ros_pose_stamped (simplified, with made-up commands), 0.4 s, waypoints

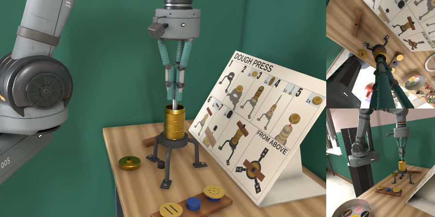R 429 253 205, 0 -1 -100, 94 35 -1, 7. Base. Camera 525 -483 438, -16 93 -34, 98 17 1
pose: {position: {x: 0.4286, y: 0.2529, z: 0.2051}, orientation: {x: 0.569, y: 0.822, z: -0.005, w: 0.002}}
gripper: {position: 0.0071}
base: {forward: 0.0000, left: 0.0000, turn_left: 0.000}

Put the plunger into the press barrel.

pose: {position: {x: 0.4274, y: 0.2526, z: 0.2050}, orientation: {x: 0.569, y: 0.822, z: -0.005, w: 0.002}}
gripper: {position: 0.0323}
